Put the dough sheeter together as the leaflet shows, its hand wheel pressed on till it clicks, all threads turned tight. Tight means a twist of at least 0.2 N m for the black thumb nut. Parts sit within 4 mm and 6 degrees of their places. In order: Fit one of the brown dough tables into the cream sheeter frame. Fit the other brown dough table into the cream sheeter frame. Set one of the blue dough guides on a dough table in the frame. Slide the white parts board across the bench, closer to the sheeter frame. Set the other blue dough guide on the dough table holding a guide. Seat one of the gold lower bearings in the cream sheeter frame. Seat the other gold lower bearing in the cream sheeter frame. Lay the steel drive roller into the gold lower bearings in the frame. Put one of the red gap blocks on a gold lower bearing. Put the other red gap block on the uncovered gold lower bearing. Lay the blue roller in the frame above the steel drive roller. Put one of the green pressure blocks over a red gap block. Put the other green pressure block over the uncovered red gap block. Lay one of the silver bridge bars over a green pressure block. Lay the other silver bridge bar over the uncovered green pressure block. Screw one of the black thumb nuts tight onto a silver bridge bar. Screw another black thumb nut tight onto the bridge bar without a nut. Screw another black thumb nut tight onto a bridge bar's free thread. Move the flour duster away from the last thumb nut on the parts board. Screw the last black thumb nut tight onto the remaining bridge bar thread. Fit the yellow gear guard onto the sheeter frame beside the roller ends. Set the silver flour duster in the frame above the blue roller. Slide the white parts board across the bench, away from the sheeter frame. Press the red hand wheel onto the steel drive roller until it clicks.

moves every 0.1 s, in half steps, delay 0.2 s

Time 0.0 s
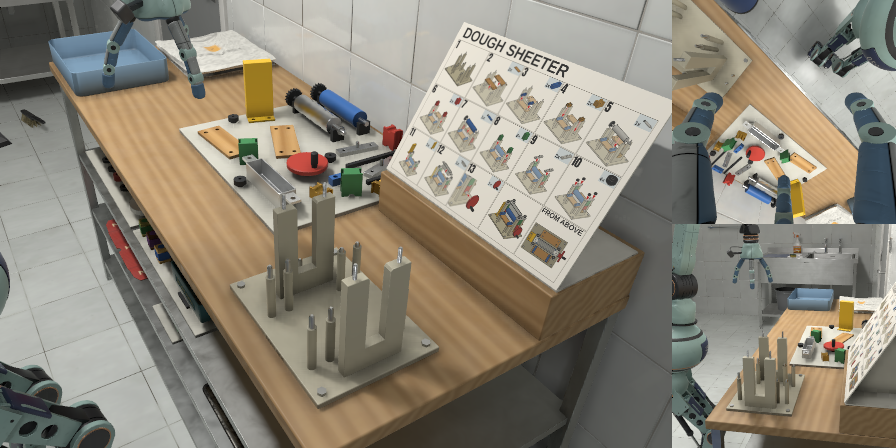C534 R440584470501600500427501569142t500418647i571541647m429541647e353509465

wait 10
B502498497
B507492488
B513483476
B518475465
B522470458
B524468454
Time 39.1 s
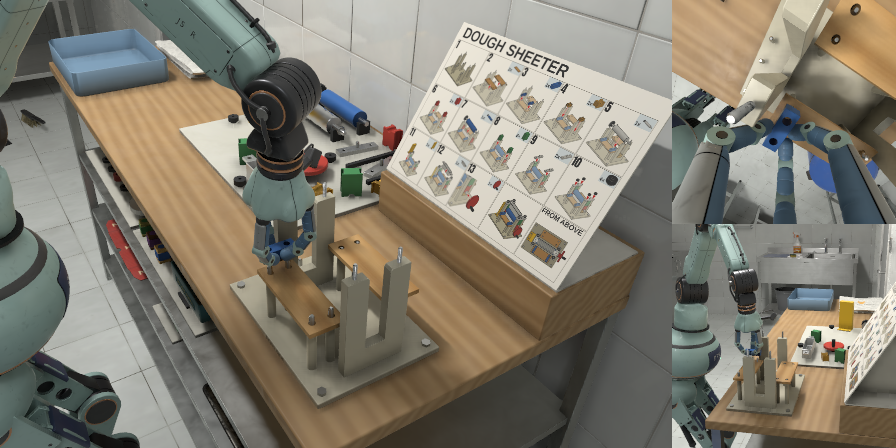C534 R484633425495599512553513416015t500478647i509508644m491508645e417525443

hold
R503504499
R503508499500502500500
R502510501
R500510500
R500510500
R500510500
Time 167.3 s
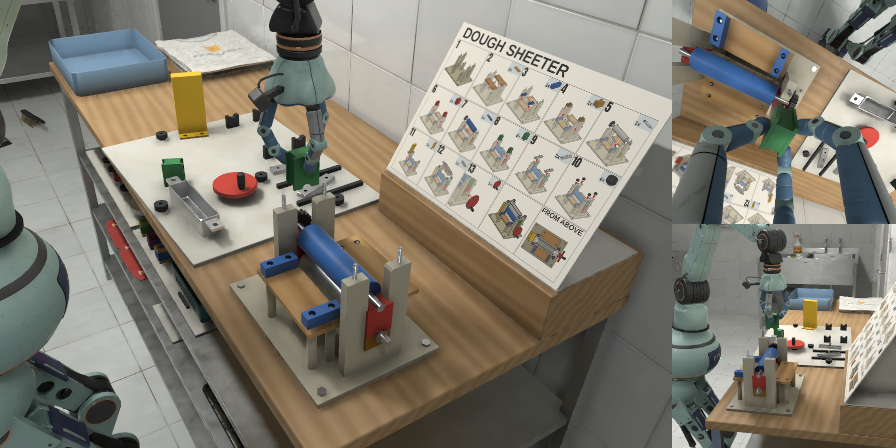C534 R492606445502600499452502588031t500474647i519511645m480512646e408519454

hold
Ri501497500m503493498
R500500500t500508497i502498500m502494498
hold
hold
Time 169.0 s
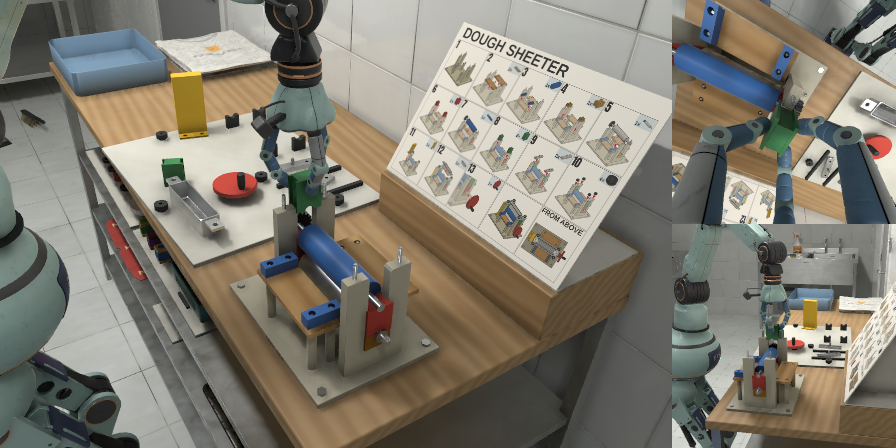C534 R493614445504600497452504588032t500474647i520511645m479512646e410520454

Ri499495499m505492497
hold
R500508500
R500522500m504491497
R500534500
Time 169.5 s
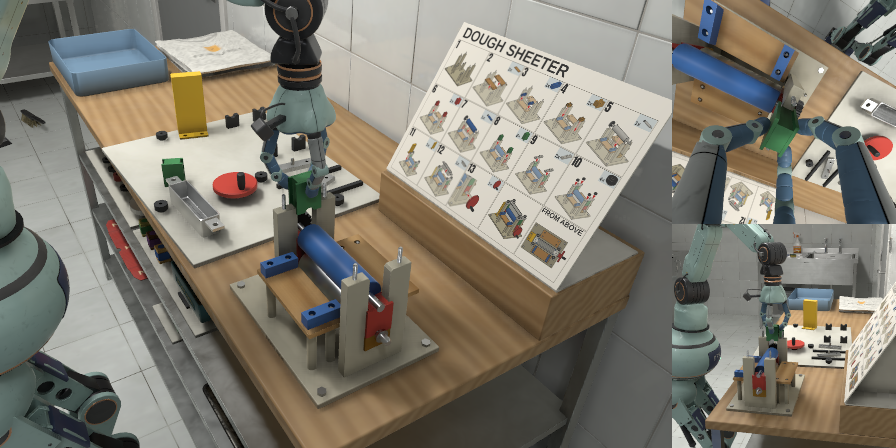C534 R493614445504600497452504588032t500474647i519511645m480512646e410520454

R500542500
R500540500
R500528500
R500516500t500508497i502498500m502494499
hold
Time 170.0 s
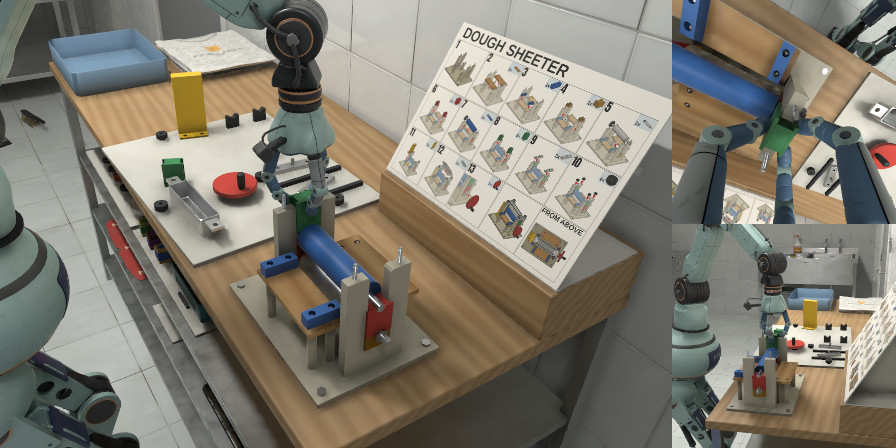C534 R493624445503600497452504587032t500474647i519511645m480512646e414522454

hold
Ri501497500
hold
Rt500504499i501499500m501497499
Rt500501500i501500500m501500500
Rt500498500i502501500m498501500
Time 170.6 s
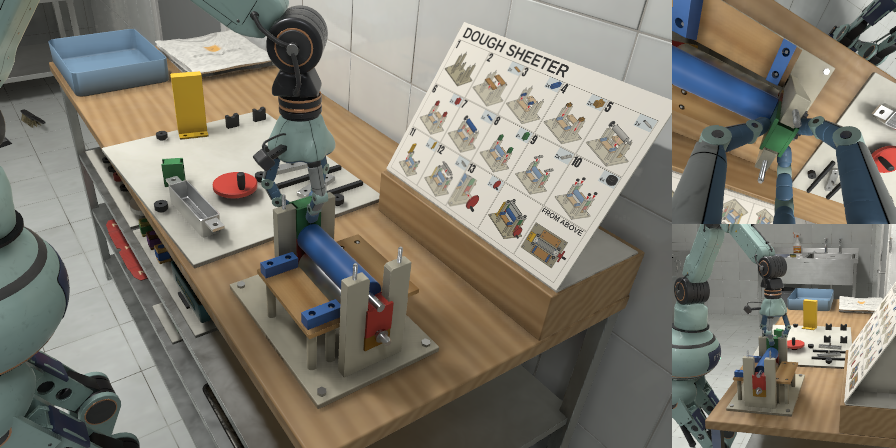C534 R493625445504600497452504588032t500474647i520511645m479512646e414522454

Rt500496500i504502500m496502500
Rt500494499i507504500m493503500
Ri506504501m493503500
Ri505503501m496502500
hold
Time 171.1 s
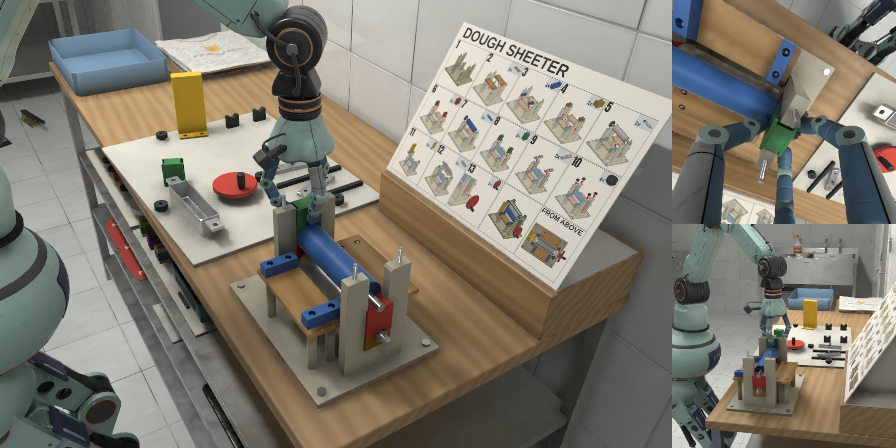C534 R493625445504600497452504588043t500469647i524514646m475515646e414522454

hold
hold
R500482500
R499460502
R495446507500506500500
R489444513502512501500
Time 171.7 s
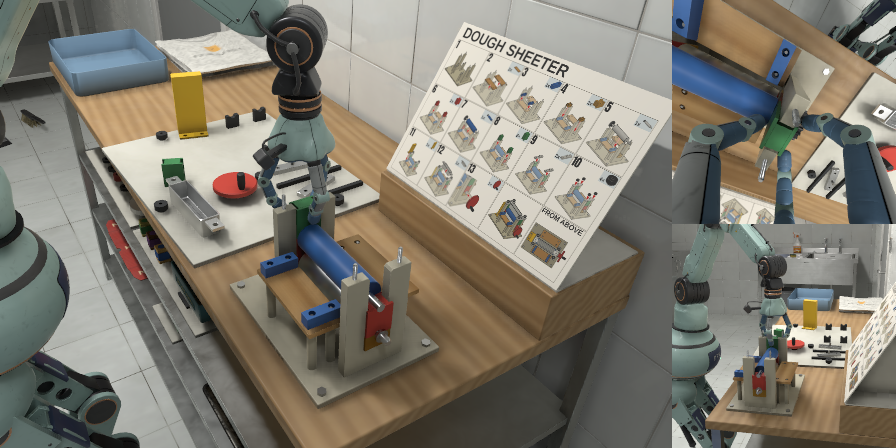C534 R493622445504600497452504588049t500467646i528516646m472517646e412521454

R482454525503524499500
R473472537503538499500
R462490550502554501500
R452504559502568501500
R447514561502576501500
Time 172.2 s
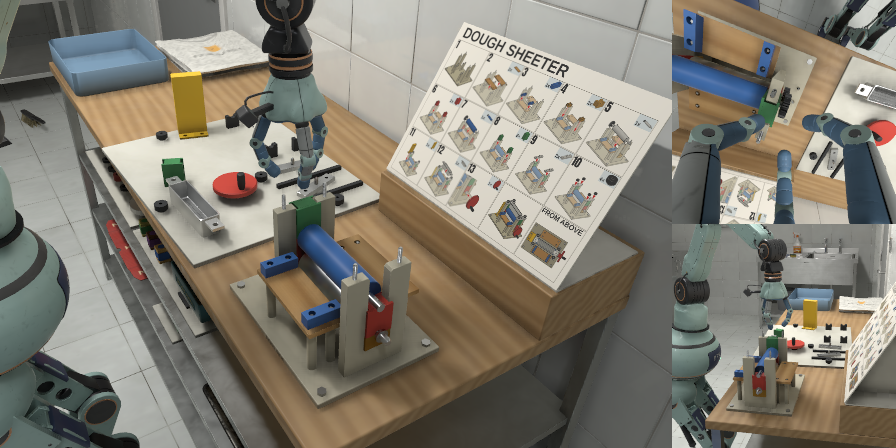C534 R488611451504600498473503596049t500467646i528516646m472517646e404516457

R447520561503576499500
R447522559504576500500
R445524558504578501500
R445524558504578501500
R445526558504578501500
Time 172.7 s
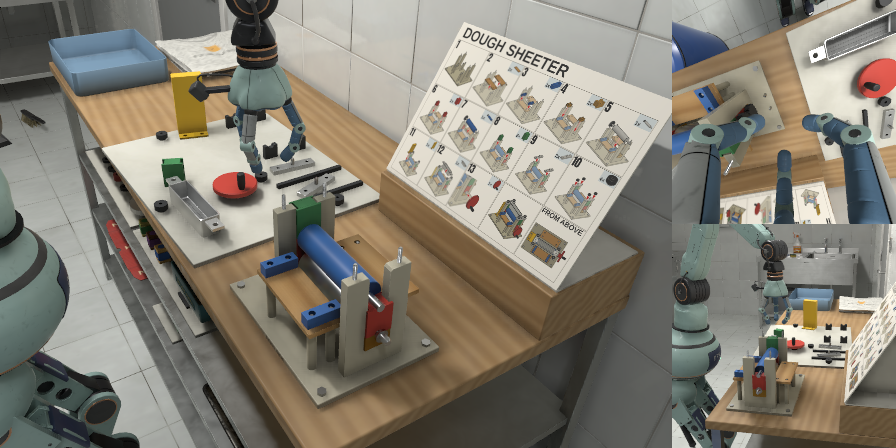C534 R473616468503600499542500591049t500467646i528516646m472517646e394513460

R445526558504576501500
R446526556504576501500
R447526559504578501500
R447526559502578501500
R445526558502578501500
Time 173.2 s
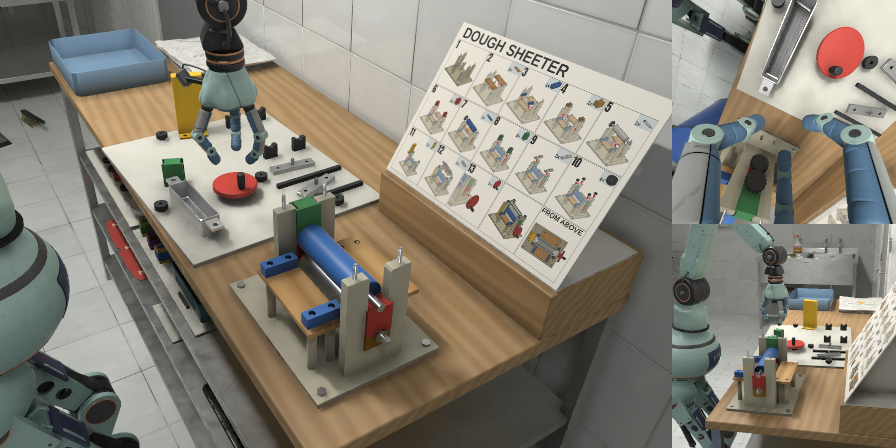C534 R458623484502600500592498540049t500467646i528516646m472517646e388511463

R445526558504578501500
R446526556504576501500
R446528556504578501500
R445528558503578503500
R447528559503578503500
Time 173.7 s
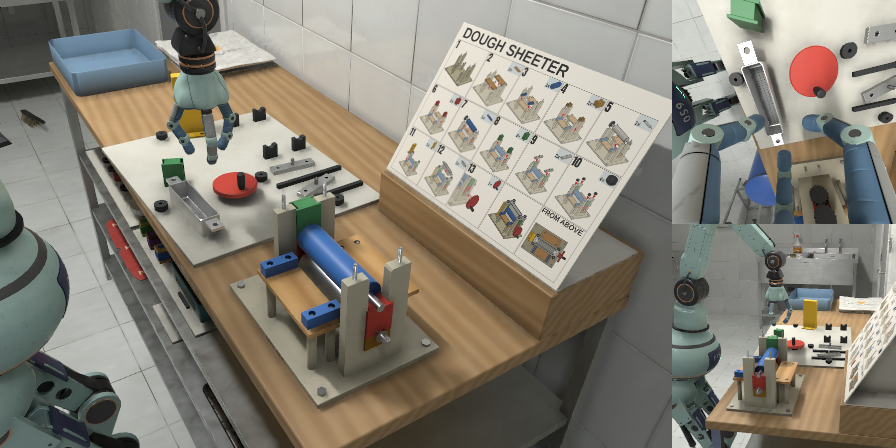C534 R444630500502600501595499470049t500467646i528516646m472517646e386511466

R448528557501578503500
R448528557502576501500
R449532555502574501500
R451532550499570502500
R461528539499556502500
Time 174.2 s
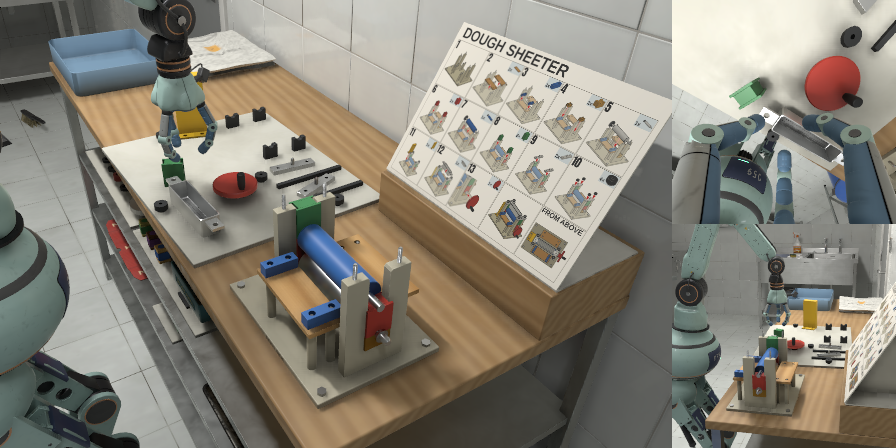C534 R429638516501600502552501414049t500467646i528516646m472517646e388513473

R475522527500538500500
R489512513500520500500
hold
hold
hold
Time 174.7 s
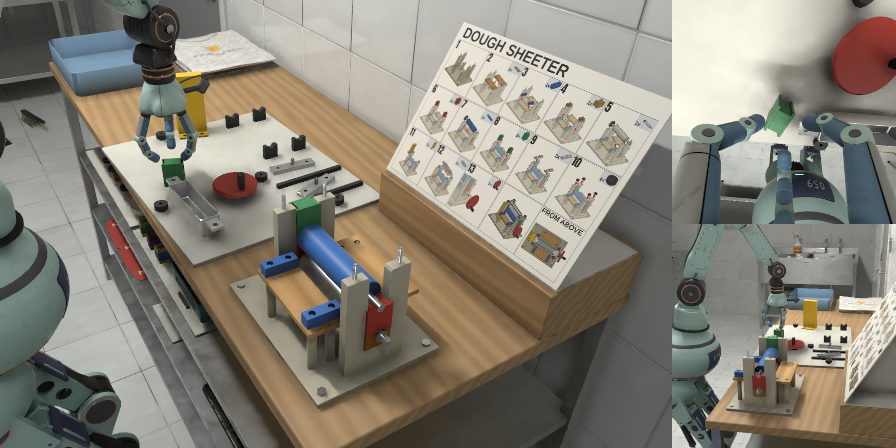C534 R422644524501600501516500401049t500467646i528516646m472517646e389515478

hold
R499512497
R499526497
R500534500
R500536500
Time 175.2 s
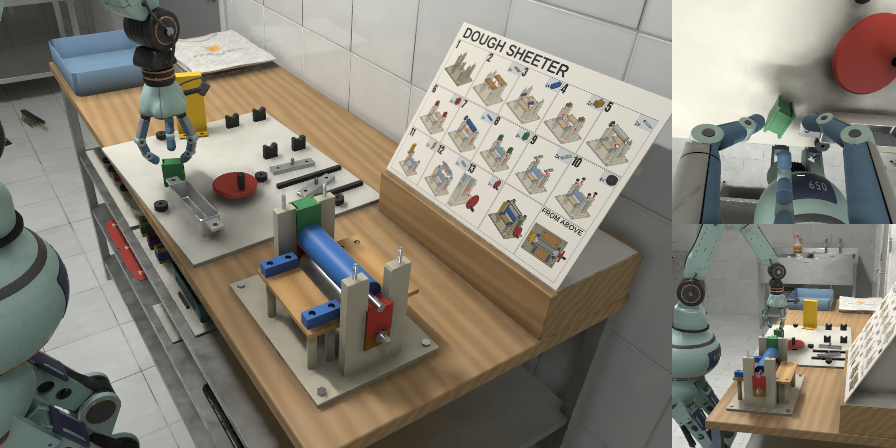C534 R422647524501600501516501401049t500467646i528516646m472517646e390516480

R500530500
R500520500500502500500
R498510499
hold
R500500500
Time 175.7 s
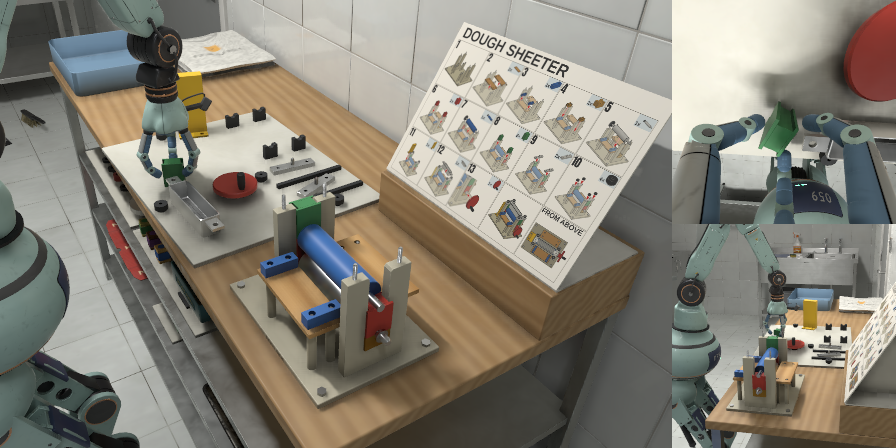C534 R422653524501600501515501401049t500467646i528516646m472517646e393518484

Rt500504500i496497500m504497500
hold
Rt500504500
Rt500504500i496498500m504498500
Rt500504500i496498500m504498500
Rt500504500i496498500m504498500
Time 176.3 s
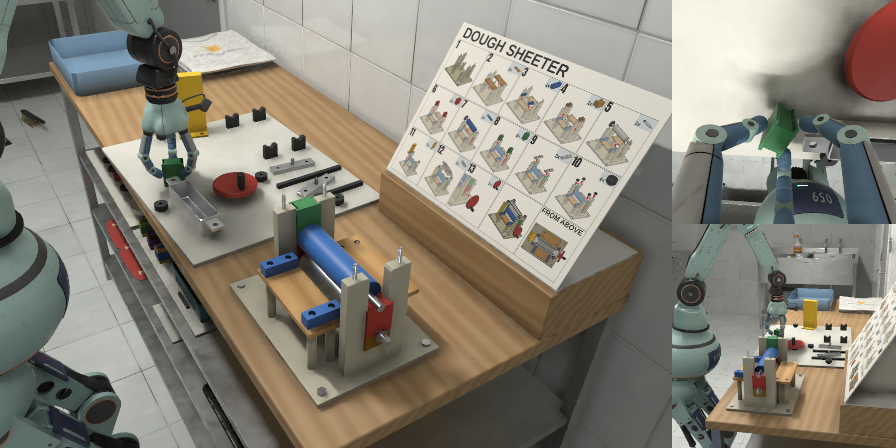C534 R422653524501600501515501401040t500471646i524514646m476514646e394518484

Rt500499500i496497500m504497500
Rt500502499i498498499m502498499
Rt500506498i495496497m506496497
Rt500510497i493496496m508494496
Ri494496497
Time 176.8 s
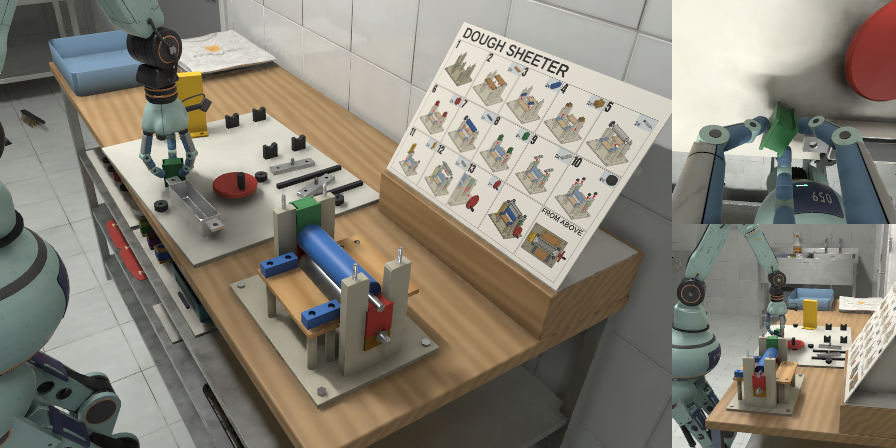C534 R422653524501600501516501401034t500472647i520511646m479513647e393518484

Rm507493497
hold
Ri497496499m506492497
Rm505492497
R500496500
R500480500
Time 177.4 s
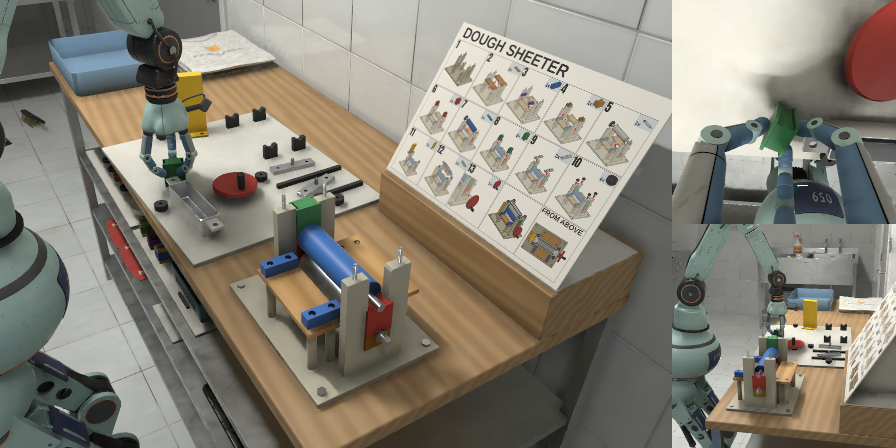C534 R422653524501600501515501401030t500474646i517511645m481512646e394518484

R502462501
R505446498504498501500i498495499m505492497
R514438492506498502500
R528436477504496501500
R542440458504494501500
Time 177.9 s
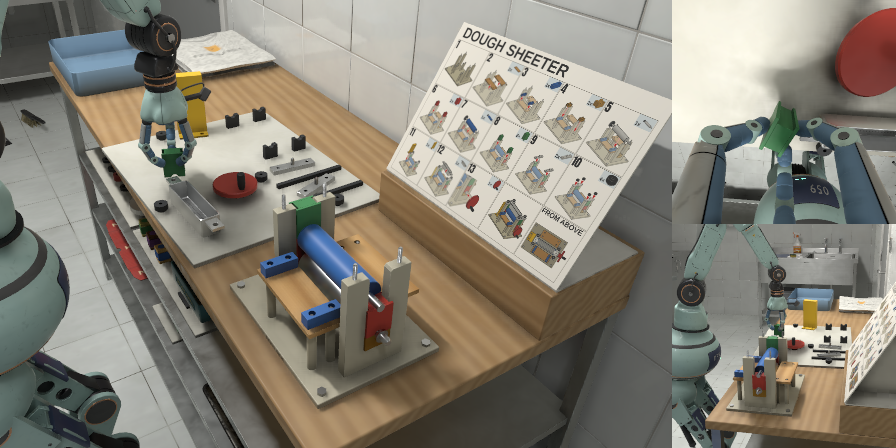C534 R423642523500600503516503401030t500474647i517511646m481512646e388514476

R556444434501494503500
R567446416499494502500
R571450410499494502500i499496499m504491497
R573454406500492500500
R573458406498492499500
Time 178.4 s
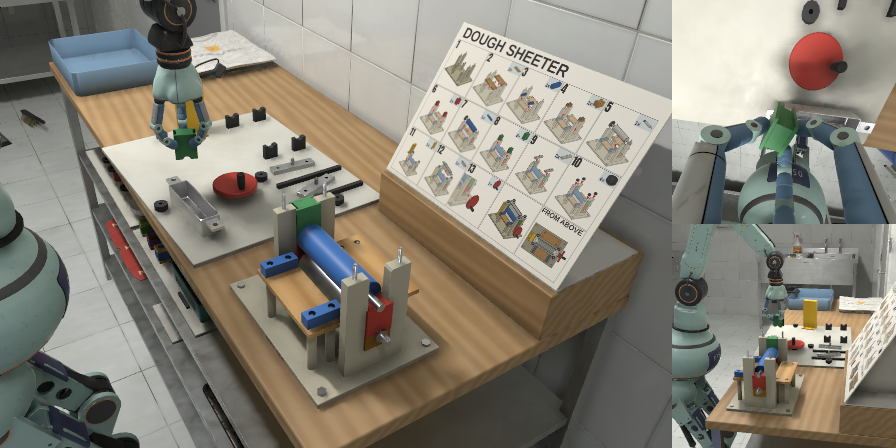C534 R438627504498600505522505403030t500474647i517510646m481512646e383510464

R573460404496494500500
R575460405496494500500
R575460405497492501500i500495499
R576460403498492499500
R576462403498492499500
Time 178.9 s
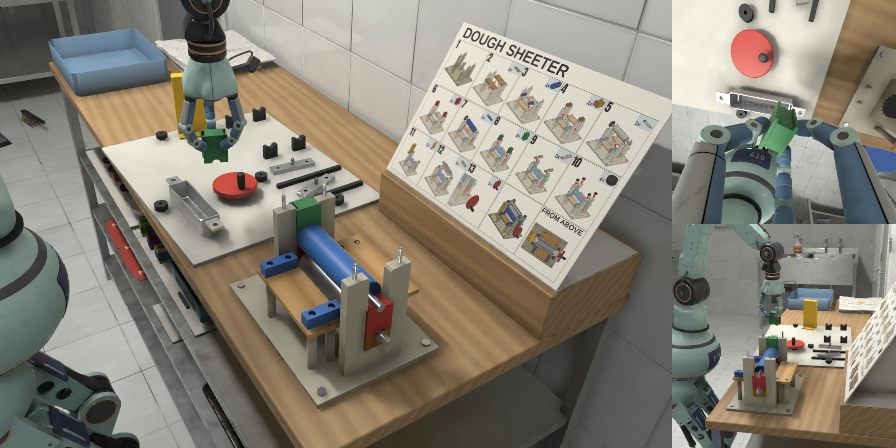C534 R456617481497600504528505404030t500473647i517510646m481511646e386510460

R573462404497494501500
R576464403496494500500
R577464401496492499500
R577466401498492499500
R576472403498492499500
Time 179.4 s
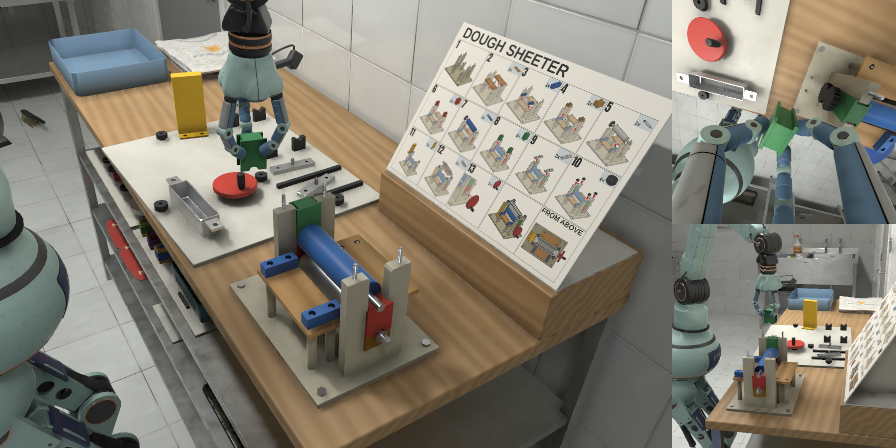C534 R476606455496600503534504406030t500473647i517510646m481511646e398514456

R578476404498492499500
R579482402499494497500
R579488400499494497500
R582492399499492497500
R578498404500492496500
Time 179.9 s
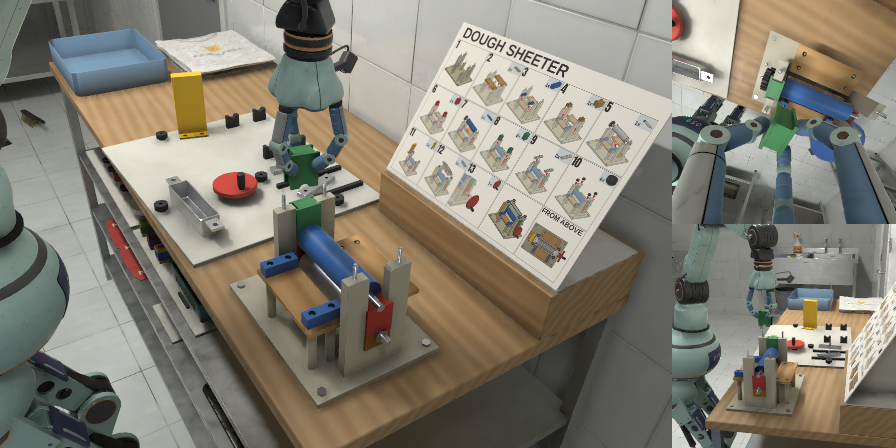C534 R497599427497600502541504409030t500473647i517510646m481511646e418525444

R570508413500494496500
R558518426499494497500
R544530448499496497500
R527538468499498497500
R512540485
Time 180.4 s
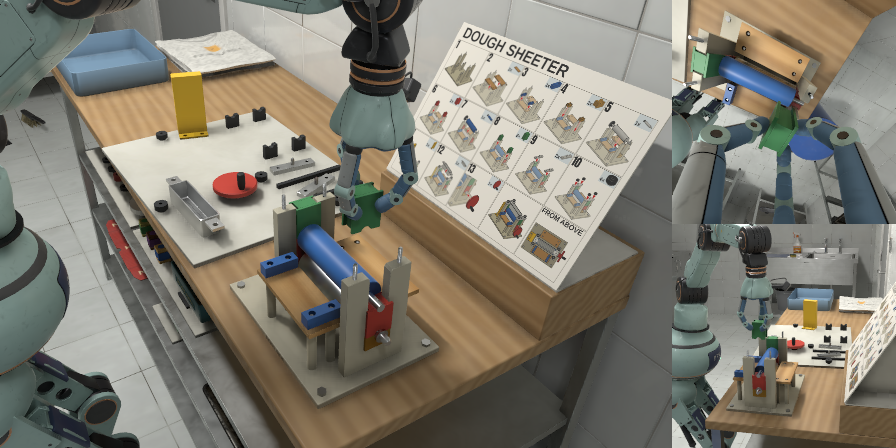C534 R516602403498600502547503412030t500473647i517510646m481511646e436546430

R504540495
R501524498
hold
R500500500
hold
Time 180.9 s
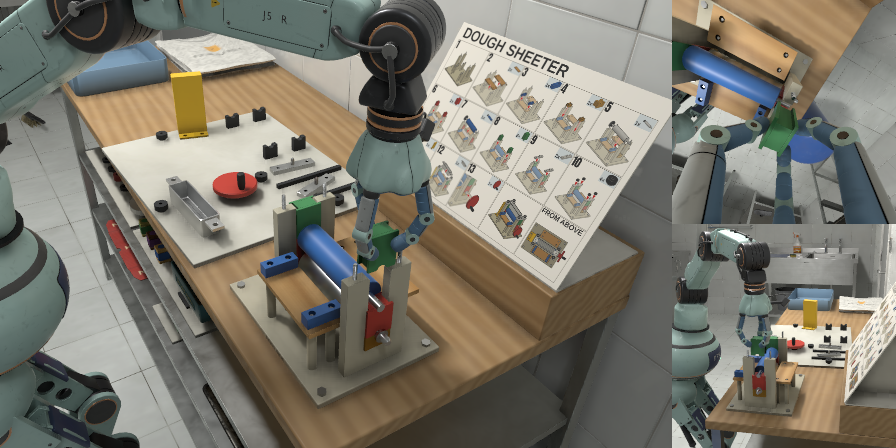C534 R518610401499600502547502412030t500473647i517510646m481511646e437548429

hold
R500502500501500498500
R502506501501498496500
R503508499
R501510498503498499500
R501510498
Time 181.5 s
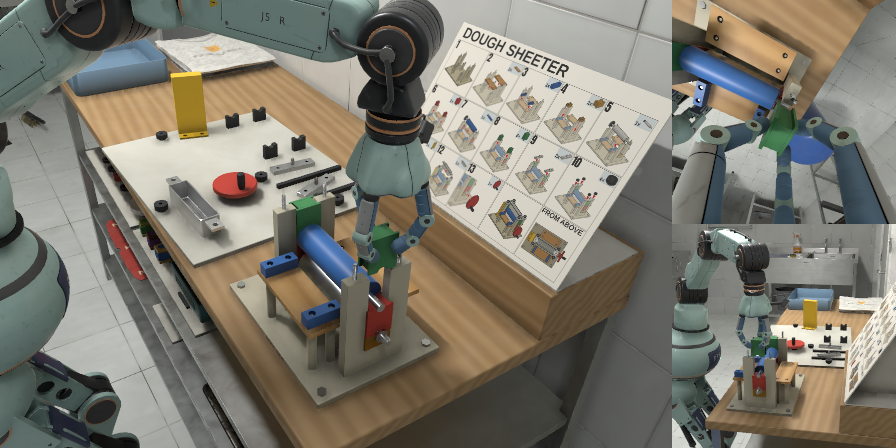C534 R518611401501600502548502412030t500473647i517510646m481511646e437547429

R501510498501500498500
R500510500
R500510500
R500508500
R500504500
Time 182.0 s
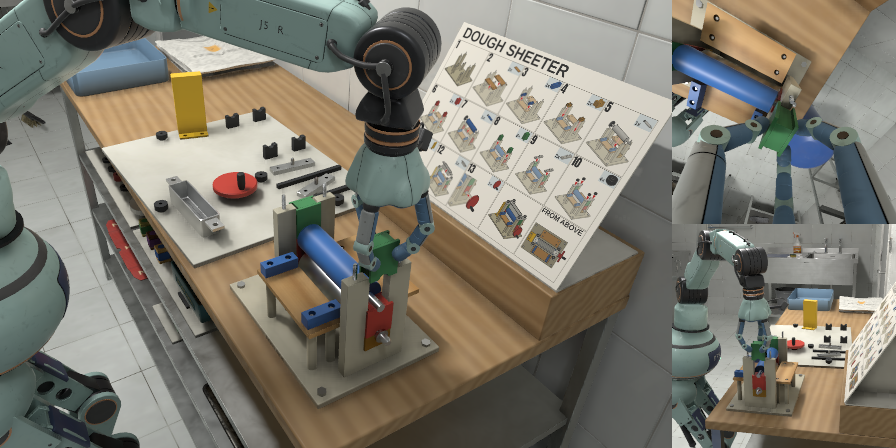C534 R519613400501600504548502413030t500473647i517510646m481511646e437547429

hold
hold
R500514500
R500528500
R500540500
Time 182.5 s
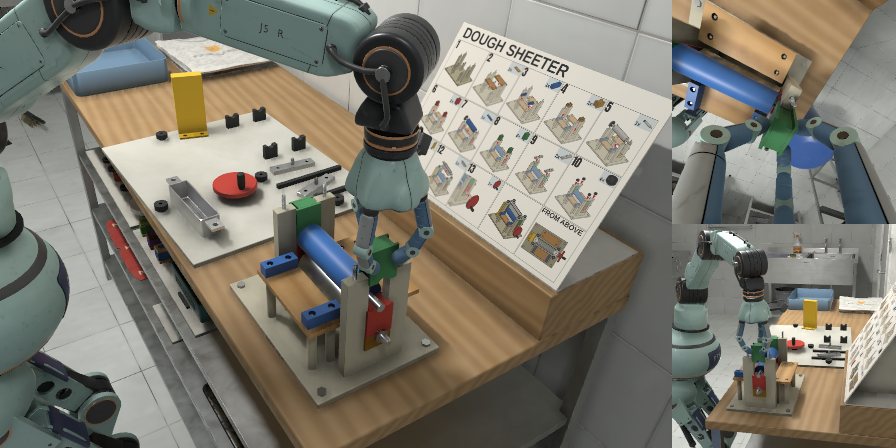C534 R519615400502600503548502413030t500473647i517510646m481511646e437548429

R500542500
R500534500
R500522500
R500512500
hold
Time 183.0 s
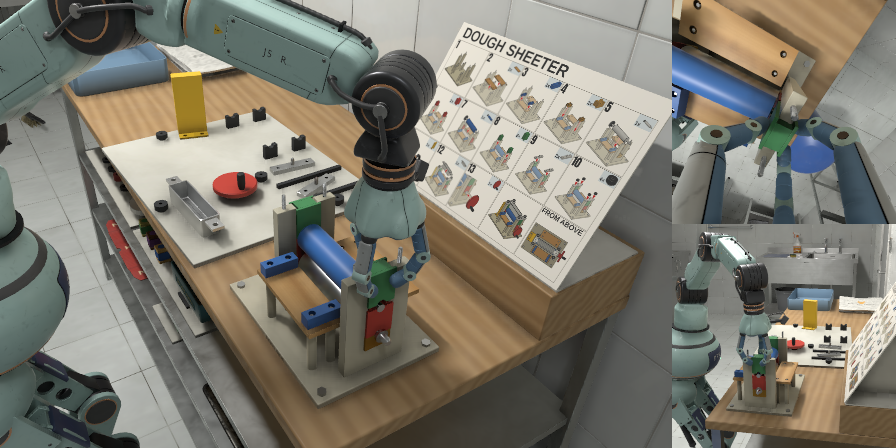C534 R519625400501600503548502413030t500473647i517510646m481511646e438549429

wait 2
Rt500505499i500498500m502496499
Rt500501500i499500500m501500500
Rt500498500i502501500m498501500
Rt500496500i504502500m496502500
Rt500493499i510505500m492504500
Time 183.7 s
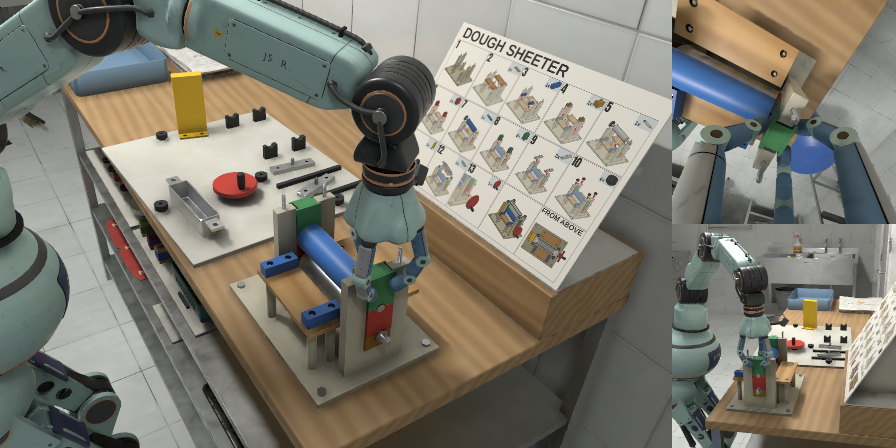C534 R519625400502600503548502413032t500472647i517511646m481512646e438549429

hold
Rt500499499
hold
Rt500502500
hold
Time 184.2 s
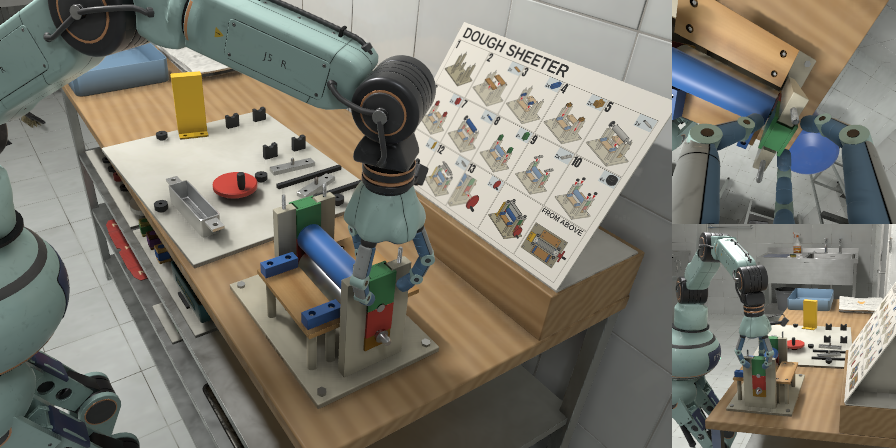C534 R519625400502600503548502413048t500467646i527516646m472516646e438549429

hold
R500480500
R500458500
R503440503
R508434507499498497500
R509446521
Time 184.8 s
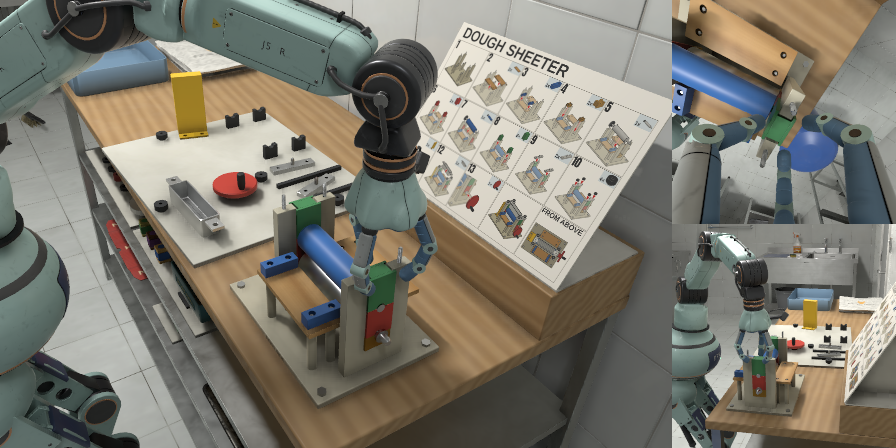C534 R519617401502600503548502413048t500468646i527516646m472516646e437548429

R506466539499496497500
R503486565497492497500t500506498i493496498m507495498
R497502587496490499500t500504500i497498500m503498500
R490518610497488501500t500506499i493496498m507496498
R486530621497486501500t500514496i484491493m517490493
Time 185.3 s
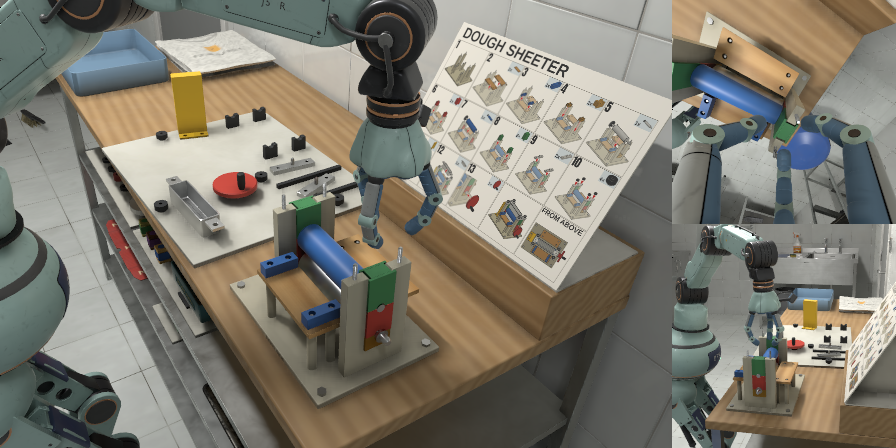C534 R520609414504600501553499415040t500471645i524514645m476514645e434542437

R484534625497486501500t500501500i499499500m502499500
R482536624499488502500t500508498i491495497m510494497
R480540623499488502500t500498503i505503505m495503504
R479542621499486502500t500504499i496498499m504498499
R477542620499488502500t500499502i503502503m497502503
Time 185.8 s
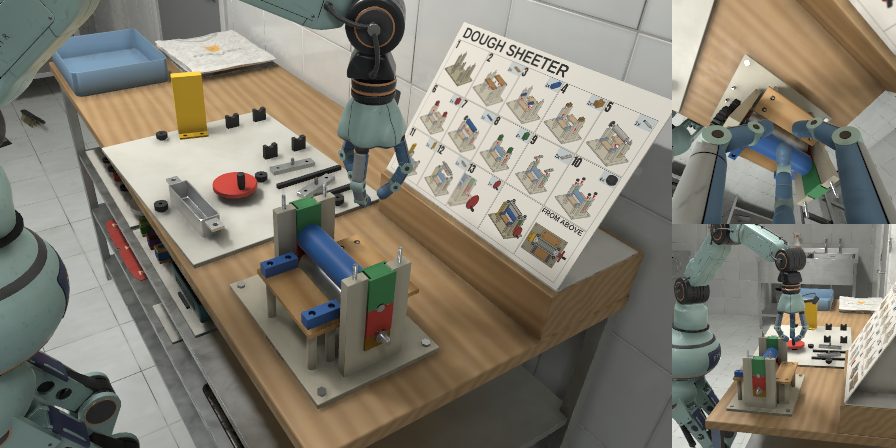C534 R516619448503600499563498423019t500480644i515509643m486508643e430536453

R474544618499490502500t500504499i495497499m505497499
R471548615501490503500t500512495i485491492m515491492
R468548616502488501500t500502502i499499502m501499502
R466550616502490501500t500499503i502501504m498501504
R464548615502490501500t500497504m494504505
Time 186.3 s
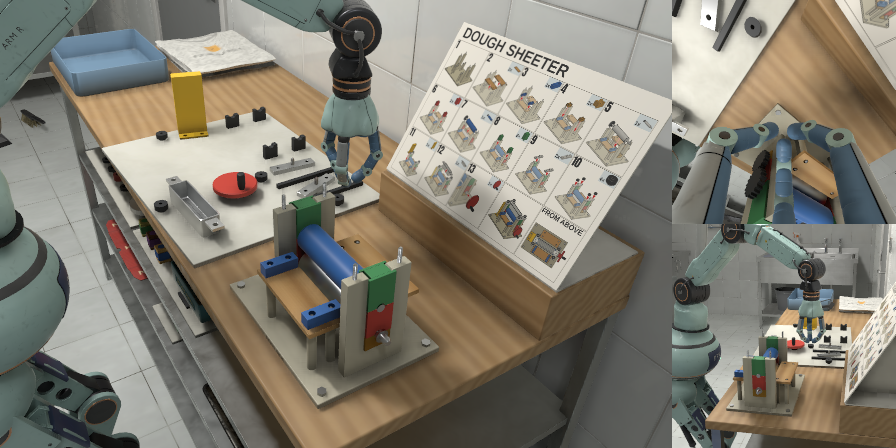C534 R507633484501600499572498431007t500486645i509505643m491505643e429536467

R464550615502490501500t500505498i495497498m505497498
R464550615502490501500t500501500i500501500m499501500
R468548610502492501500i501501500
R472542601503492499500
R478532575503494499500
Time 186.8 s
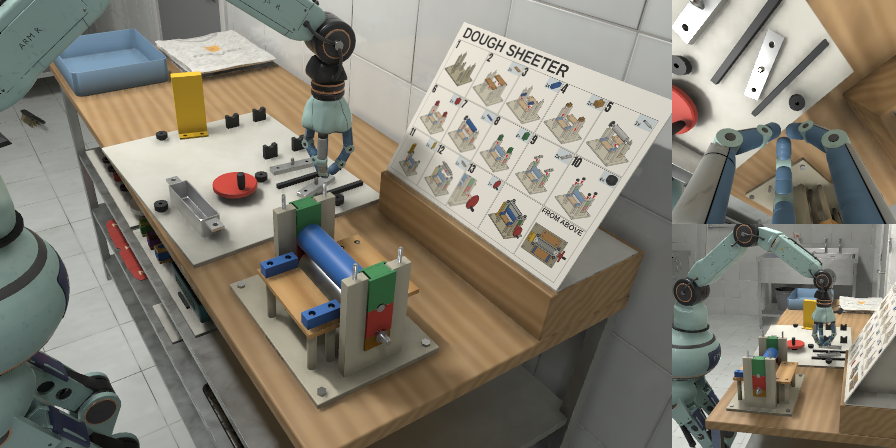C534 R498646515501600500578499437012t500485646i512507646m488507646e428542482

R483522549502496501500
R493510523
hold
R500500500
hold
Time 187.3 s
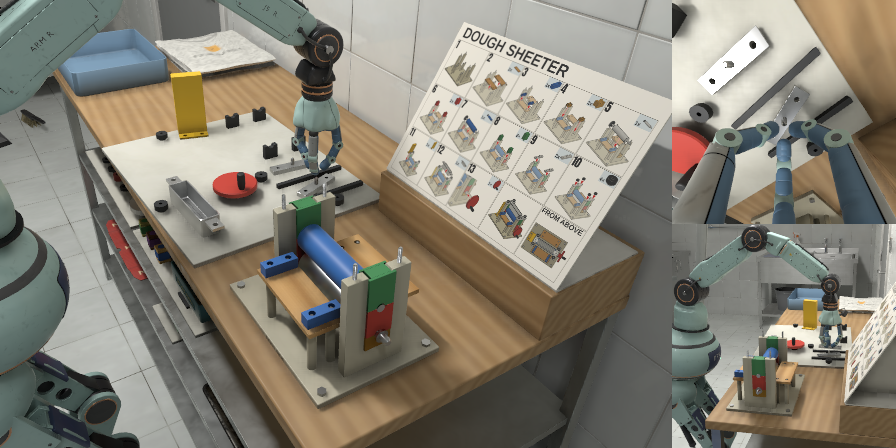C534 R496650524500600500579500439014t500485647i513508646m487507646e429545487

hold
R500518500501500498500
R500534500
R500534500
R500524500
R500512500
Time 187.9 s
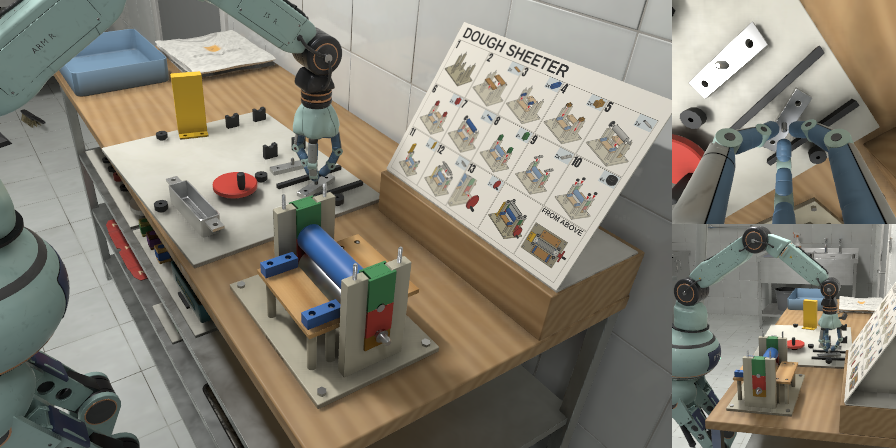C534 R495656524501600501579499439014t500485647i513508646m487507646e430547488

R500504500
hold
Rt500505500i497498500m503498500
hold
Rt500505500i496498500m504498500
Rt500505500i496498500m504498500
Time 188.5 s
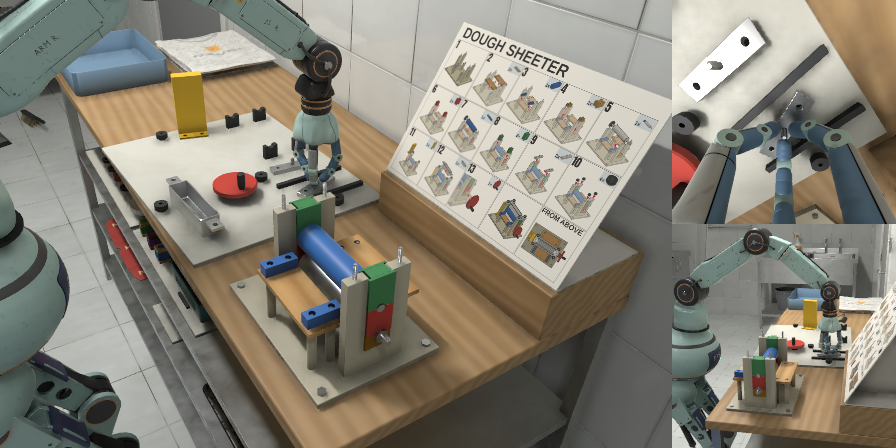C534 R495657524501600501579499439009t500488647i511507646m489506646e430548488

Rt500501500i496498500m504498500
Rt500502499i498499499m502498499
Rt500507496i492495495m508495495
Rt500512493i486492490m514492490
Rt500513492i485491489m516491489
hold
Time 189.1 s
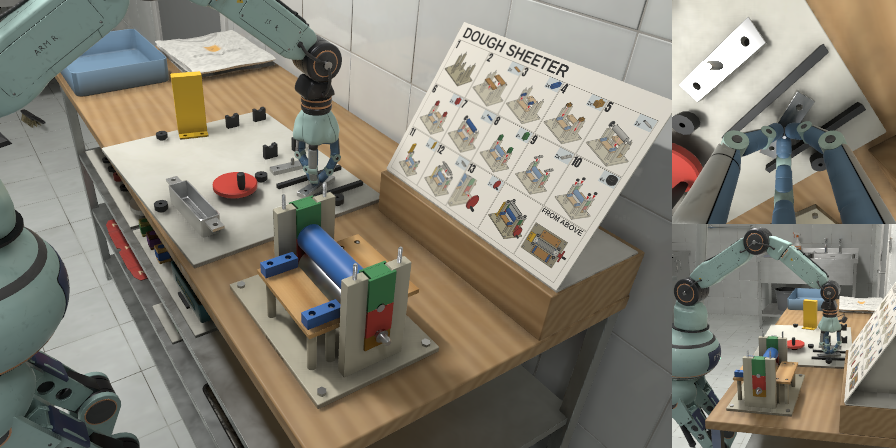C534 R495657524501600501579499439003t500491646i509505646m491505646e430548488

hold
R500480500t500512494i486492491
R501460498
R500444489
R499432474500502500500
R499424448500506500500
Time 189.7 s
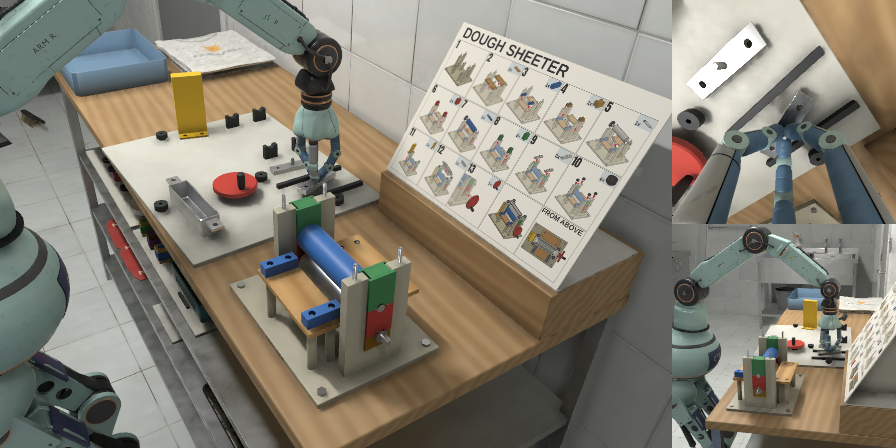C534 R496652523501600501579499439002t500492646i508505646m492505646e428544487

R497422424500510500500
R497422409500514500500
R495426402498514499500
R496432400498514499500
R496434398499514502500
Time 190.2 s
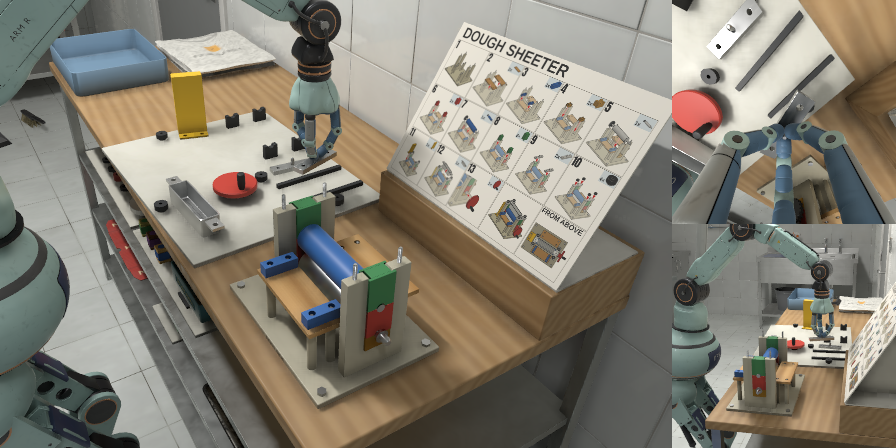C534 R495631505502600501574499433002t500492646i508505646m492505646e419530475

R498434394499514502500
R497434392498514499500
R496436393498514499500
R498436394498514499500
R498440394500514500500
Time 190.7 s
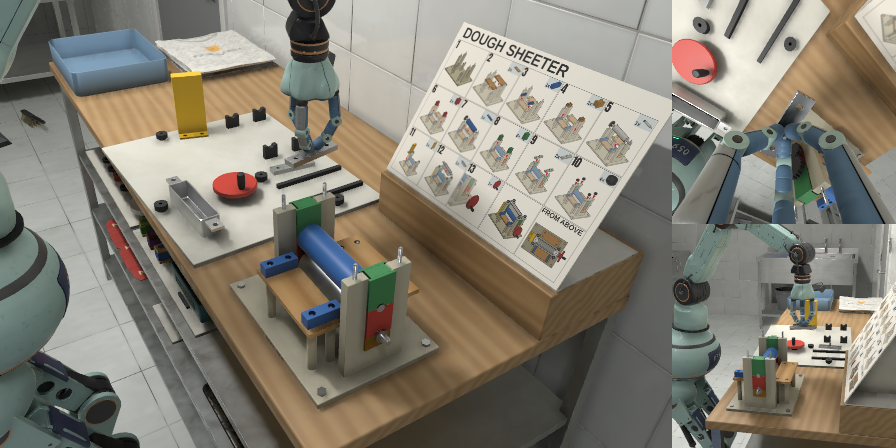C534 R494612474503600501564499423002t500492646i508505646m492505646e411521462

R497446396500514500500
R497462409497512501500
R498480428497510501500
R500502451498508499500
R500520468
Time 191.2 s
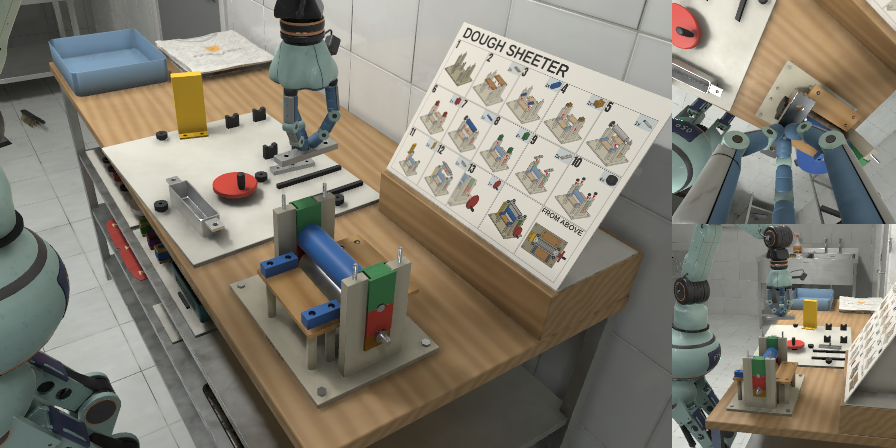C534 R493601449503600500555499416002t500492646i508505646m492505646e407518454

R500530483
R500532494
R500522500
hold
hold
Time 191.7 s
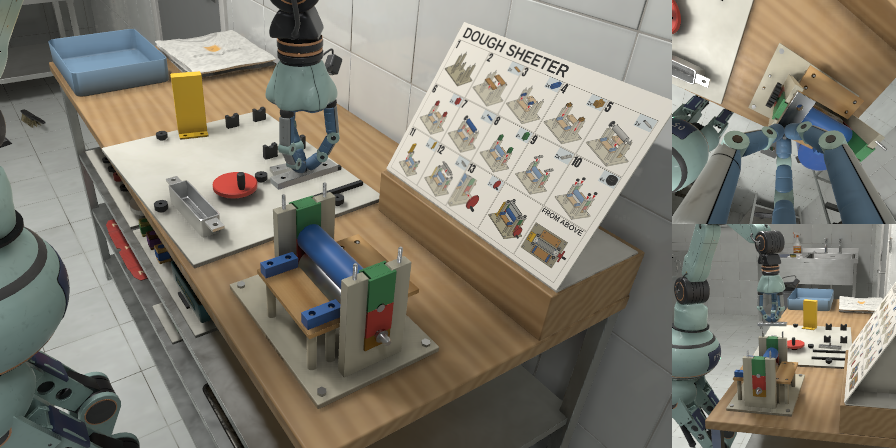C534 R493607443503600500553498415002t500492646i508505646m492505646e408519453

hold
hold
R500502500500502500500
R500506500501502503500
R502510501
